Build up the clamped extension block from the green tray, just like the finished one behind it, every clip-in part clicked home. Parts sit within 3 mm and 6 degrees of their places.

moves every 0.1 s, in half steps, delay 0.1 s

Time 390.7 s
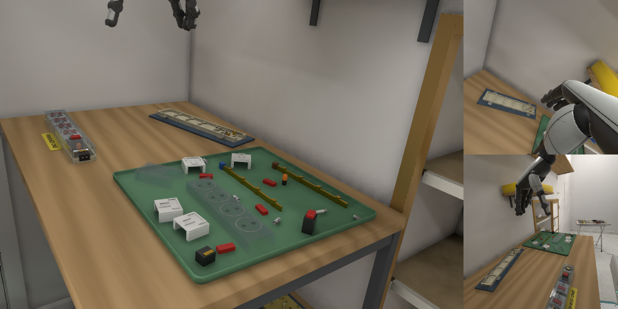C522 R455515474501600500585499553137t521485675i530648677m506649678r482650673l460647646e355447381

hold
R501500498i499500500m500498500
Ri497500500m500473498r500485502l500497502
Ri494500500m501437479r501441491l502469509
Ri493500499m502424446r502417458l509424494
Rm503447440r503432425l510415454
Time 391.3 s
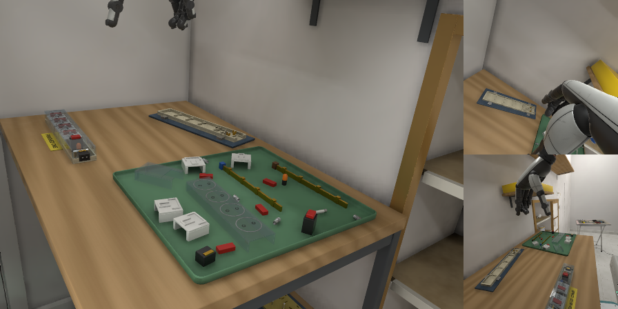C522 R455515474501600500585499553109t521484675i524647677m507583652r483586659l464606654e355447381

R498498499m502479459r502471436l506448436
Rm501496485r501495468l501487452
Rm500499491l500501483
R501500498m500500493r501500497l501500495
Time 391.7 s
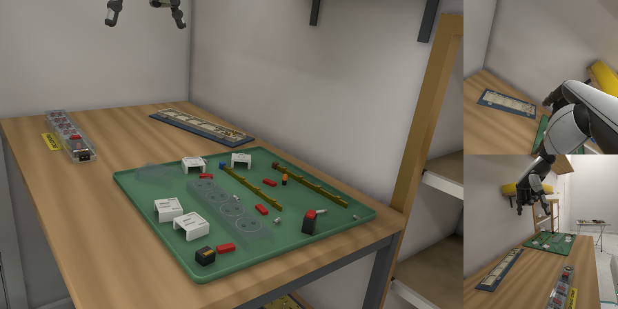C522 R455515474501600500585499553097t521484675i522643678m509562612r485557596l469554590e355447381

R501506498l501500497
R501518498e500518500
R501534498l501501498e500536500
R498538499l501501498e500544500
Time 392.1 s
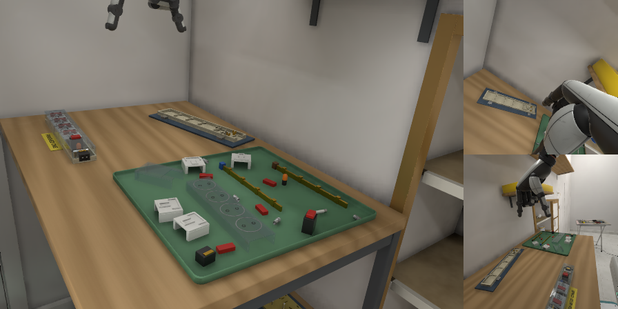C522 R455518474501600500585499553097t521484675i522643678m509562605r486557594l470554587e355448381

R498530499e498536499
R501514498e500518500
Rl500500499
hold
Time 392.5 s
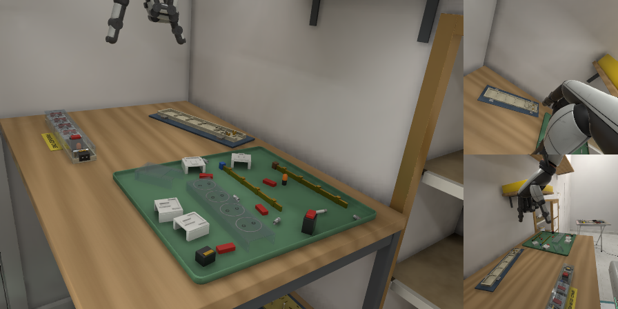C522 R455523474501600500585499553097t521484675i522643678m509562605r486557594l470555585e355456381

hold
hold
R499504497500504500500t500501500i499500500
R501510494500510500500t500507501i500495500
R505518487500518500500t500512501i500490500
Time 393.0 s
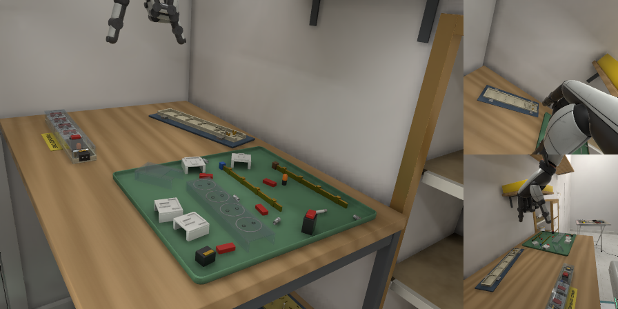C522 R455524474501600500586499551096t522485675i521642678m509562605r486557594l470555584e355456381

R507526483500528500500t500515501i500489500
R508534479500536500500t500513500i500490499
R510542476498542499500t500512500i500489500
R511544474498546499500t500513500i500489500
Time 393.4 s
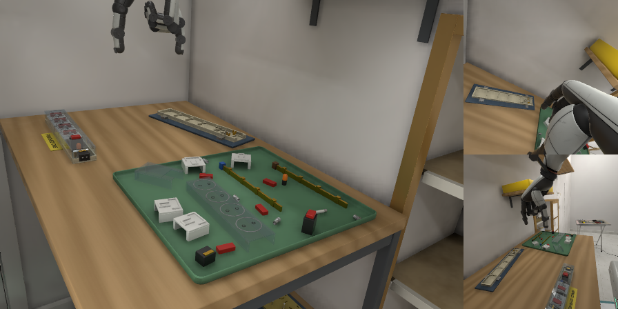C522 R457529470500600501594499534073t522501677i521629678m509562605r486557594l470555584e356456381

R511546474498546499500t500513500i500487500
R512546472498546499500t500511500i500488495
R511546474497546501500t500509496i500488487
R511544474497546501500t500509490i502488480
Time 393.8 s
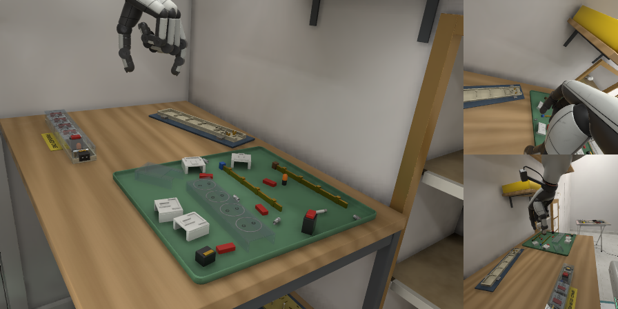C522 R459539465501600501600499500049t522517677i522612677m509562605r486557594l470555584e359455384

R513544473497546498500t501510483i502490485
R512546472497546498500t500506487i502490492
R512546472497544501500t500504490i501491498
R512544468497544501500t501507494i501489500
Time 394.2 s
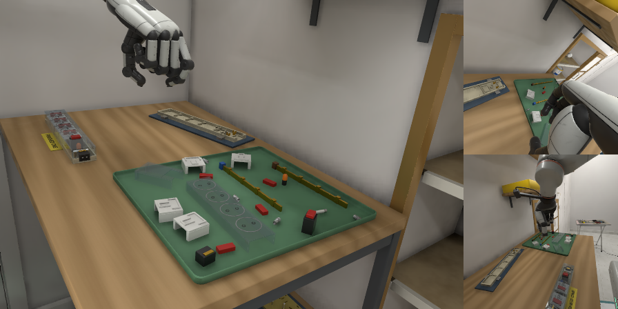C522 R462550458501600500592499462028t522530660i524596657m509562605r486557594l470555584e367454393

R515544462497546501500t502511496i501489500
R515546458498546499500i501495500
R516546456498546499500t501506499i501495499
R517544454499544502500t500507500i500497500
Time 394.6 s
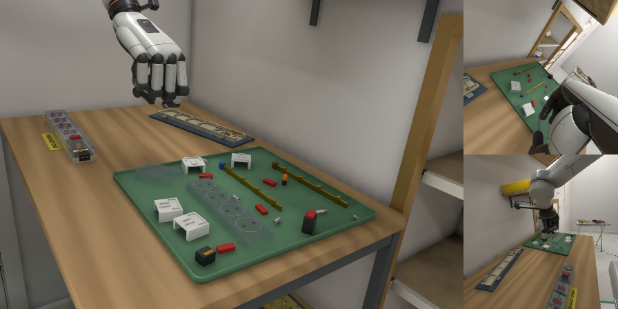C522 R465560450501600500574499433012t524540655i525586657m509562605r486557594l470555584e375455401

R517544454499544502500t500509500
R515544453498546499500t500502498i500495498m500500499r500500499l500500499
R515546453498546499500t500499500i500499500m500500501r499500500l500501500
R518544453498546499500t500502500m500500501
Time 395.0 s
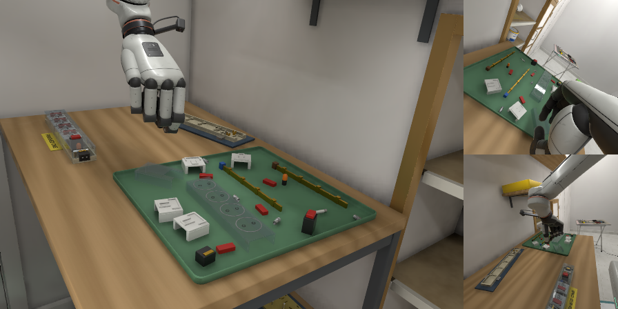C522 R469570441500600500547500412004t524547654i526581656m509562604r486557593l470555584e384457408

R522542455497546501500t501506499i501495498m500500499r500500499l500500499
R529536462499544502500t500502500i500501500m500501500r500500501l501500500
R539528465500544500500t500501500m500500501r500500501
R549518468500544500500i499503501r500500501
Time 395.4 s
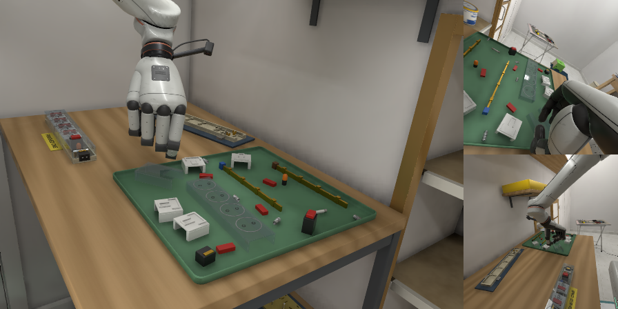C522 R475579432500600500514500401000t525550654i526581656m509562605r486557593l470556584e397462413

R558512471498544499500
R566510474498544499500
R568508475500544500500
R567508476500544500500
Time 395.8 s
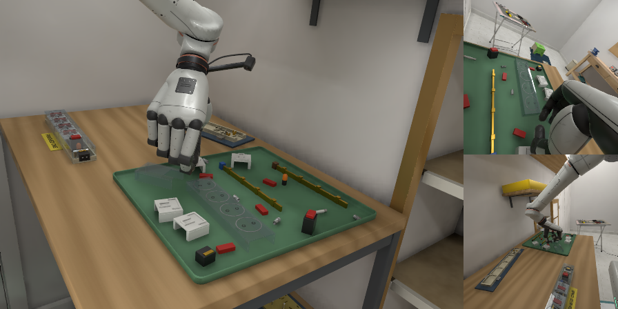C522 R488582426499600500479500402001t525550654i525583656m509562606r486557594l470556584e413471417

R567508476501544498500
R566508478501544498500
R563504479501544498500
R556502491499544497500
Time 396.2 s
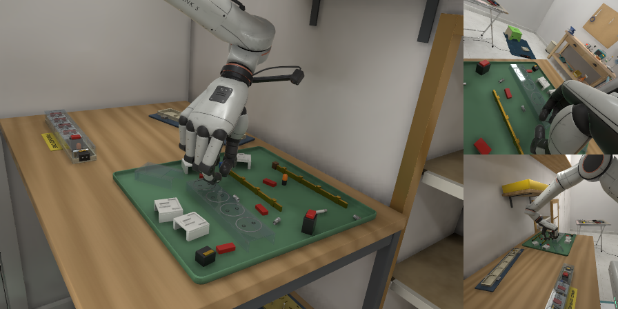C522 R503583421499600500447500415001t525550654i525583656m509562606r486557594l470556584e430484416

R543498506499544497500
R525492524501544498500i501500500m499500500
R514488536501542498500
R507490539501536498500
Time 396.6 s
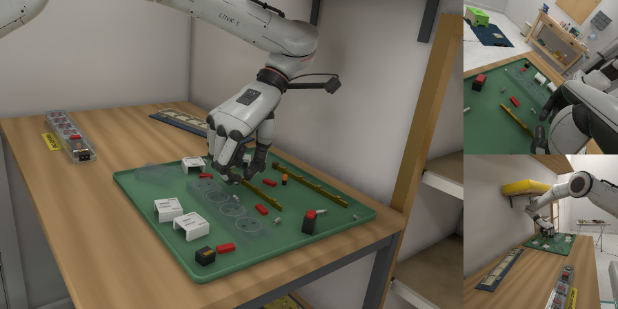C522 R511582424500600500422500438001t525550654i526583657m509562606r486557594l470556584e440497417

R503494534500530500500i499500500
R500498523500520500500m501500500
R499500513503510499500
R499498506503504499500
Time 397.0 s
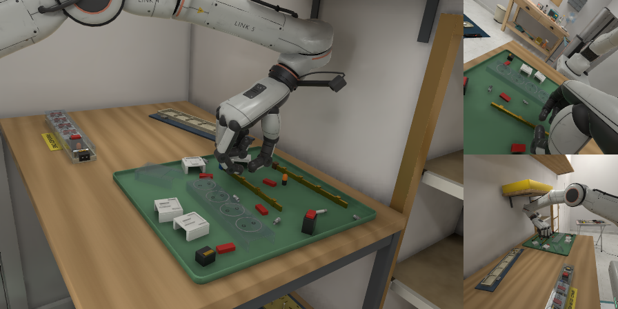C522 R512582430500600499411499455001t525550654i526583657m509561606r486557594l470556584e443503418

hold
hold
hold
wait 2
R496498500
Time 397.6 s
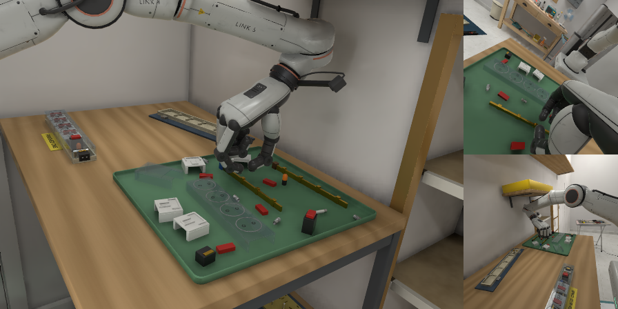C522 R512582430500600500410500456001t525550654i526583657m509561606r486557594l470556584e443503418

hold
R497496498
hold
hold
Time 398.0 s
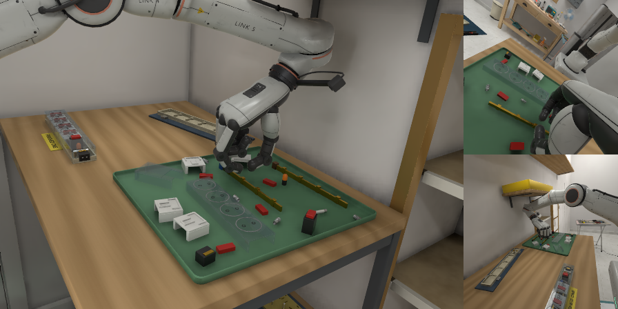C522 R512582430500600500410500456001t525550654i526583657m509561606r486557594l470556584e443503418

R500506493
R502512485
R502514485
R501512491
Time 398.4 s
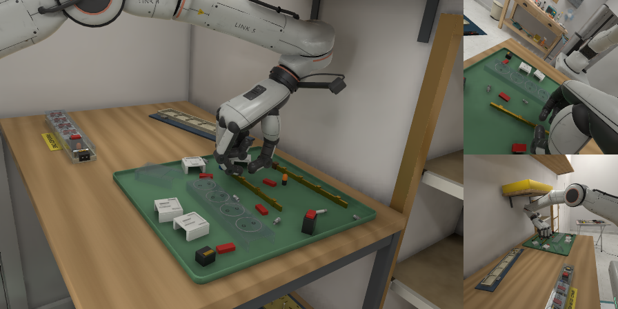C522 R512583429500600500410500456001t525550654i526583657m509561606r486557594l470556584e443503417

R499520495
R497526498
R498522499
R498510499499500497500
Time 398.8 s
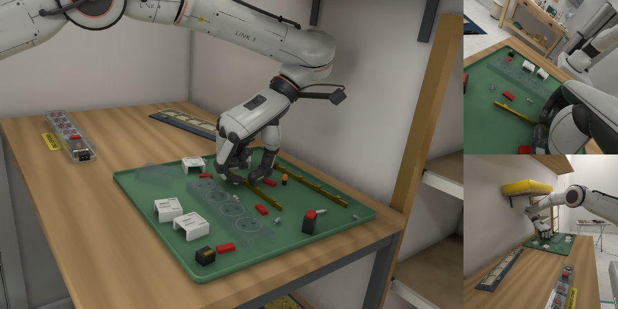C522 R512588427499600500410500456001t525550654i526583656m509561606r486557594l470556584e444504417

R498506499t500500501
R500506500500500500500
R500504500
Ri500500501
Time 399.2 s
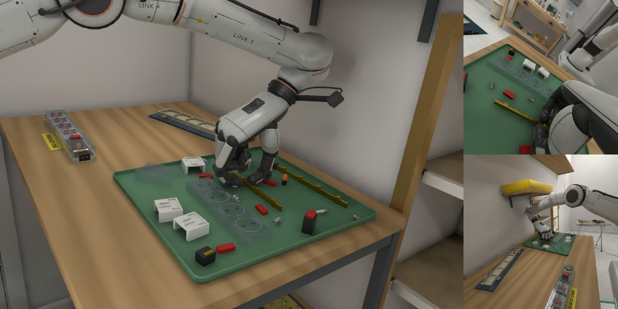C522 R512589428501600500410500456000t524551655i526583656m509561606r486557594l470556584e444504417

hold
Ri500500502
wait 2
R500496500
R501490498i499500502
R501490498
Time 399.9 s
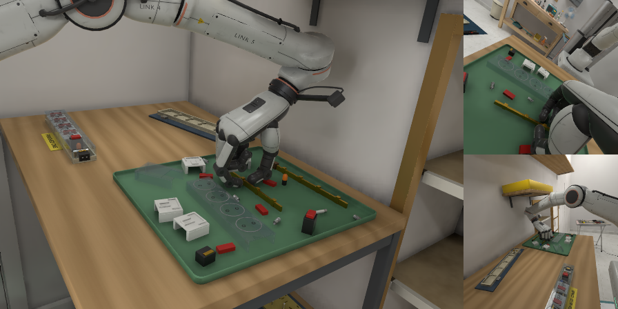C522 R513588428500600500410500456001t524550655i525583658m509561606r486557594l470556584e444504417

Ri500500499
hold
hold
Rt500503500i500496500
Rt500505500i501495500
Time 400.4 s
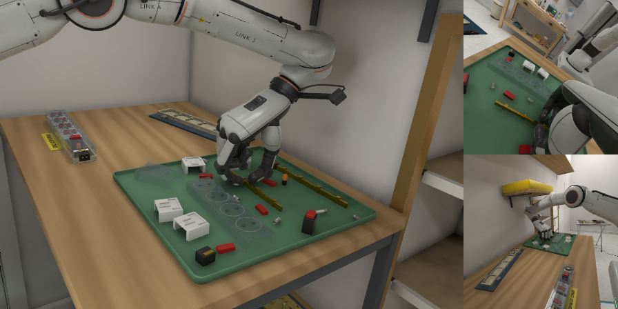C522 R513587427500600500410500456000t525551655i525583657m509561606r486557594l470556584e444504417

Rt500505500i501494500
Rt500504500i501494500
Rt500504500i500495500
Rt500500499i500499499
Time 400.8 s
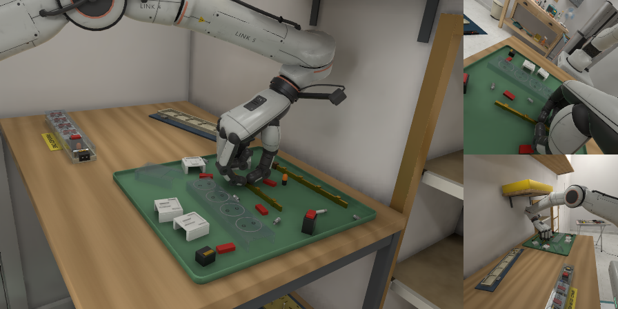C522 R513587427500600500410500456000t524556656i526576658m509561606r486557594l470556584e444504417

Rt500502497i500497497m500500497r500500497l500500498
Rm500500496r500500496l500500496
Rt501504498i501496498m500499495r500500496
Rm500500495r500500496l500501496
